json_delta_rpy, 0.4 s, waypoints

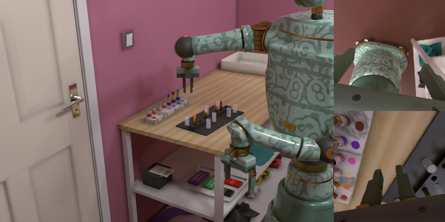R 122 -670 124, 1 0 -100, -83 55 -1, 23. L 385 -5 17, 0 0 -100, 0 -100 0, 110. Base. Camera 1239 897 801, -49 -78 -38, -84 55 -4

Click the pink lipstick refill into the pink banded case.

{"right": {"position": {"x": -78.1, "y": 126.3, "z": -30.9}, "rotation": {"roll": 0.6, "pitch": 0.3, "yaw": 0.0}}, "left": {"position": {"x": 0.0, "y": 0.1, "z": 0.1}, "rotation": {"roll": -0.1, "pitch": 0.0, "yaw": 0.0}}, "base": {"forward": 0.1, "left": -0.1, "turn_left": 0.0}}
